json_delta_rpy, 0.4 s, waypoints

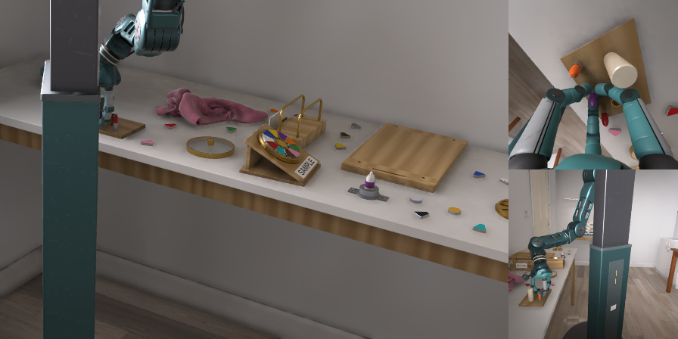R -52 382 30, 0 0 -100, 100 -4 0, 9, tips 0 -12 153, 10 6 153, -12 7 153. Base. Camera -106 -1676 761, 20 90 -38, 98 -18 9

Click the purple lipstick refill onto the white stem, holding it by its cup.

{"arm": {"position": {"x": 16.2, "y": -3.8, "z": 42.7}, "rotation": {"roll": 2.7, "pitch": 0.9, "yaw": -2.2}, "grip": 0.00, "thumb": {"thumb_x": 0.0, "thumb_y": 8.2, "thumb_z": -3.6}, "index": {"index_x": -9.4, "index_y": -5.7, "index_z": -5.3}, "middle": {"middle_x": 10.4, "middle_y": -5.6, "middle_z": -5.4}}, "base": {"forward": 0.1, "left": 0.0, "turn_left": 0.0}}
